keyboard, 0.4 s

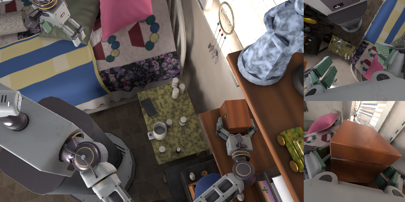R 315 983 287, 6 33 94, 100 1 -6, 112. L -321 689 523, 0 100 0, -88 0 48, 112. Camera 1013, -3 93 36, 100 3 0

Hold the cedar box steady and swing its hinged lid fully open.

R> a1 r1 x40
